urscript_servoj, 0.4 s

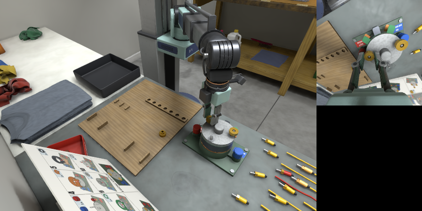R joints 47 100 160 160 0 -100 64, 577 -559 121, 0 0 -100, 94 -35 0, 27. Torso joints 546. Camera 762 -977 581, -53 51 -68, 73 68 -6
servoj([0.8162, 1.7409, 0.160, 0.160, 0.0034, -1.7405, 1.1102])
rq_move(183)
set_torso([0.546])

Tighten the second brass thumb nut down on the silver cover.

servoj([0.8161, 1.7404, 0.160, 0.160, -0.0006, -1.7428, 2.1611])
rq_move(207)
